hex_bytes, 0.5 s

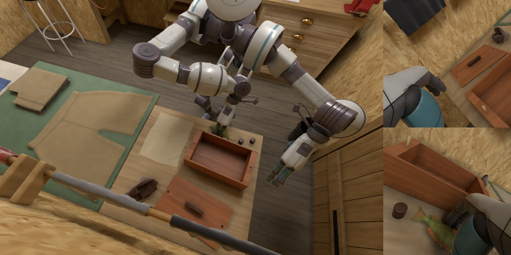R 191 870 475, 0 100 0, -60 0 -80, 75, tips 22 9 154, 30 104 155, 6 105 154. L 355 674 211, 0 100 0, 59 0 81, 119, tips 21 13 152, 30 -130 154, 6 -130 154. Camera 1690, 2 88 48, 100 -2 0

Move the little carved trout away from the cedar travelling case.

8008008008008008007908008338007FF7BD8008017A1801800800800800800800000800800800800800800800800800
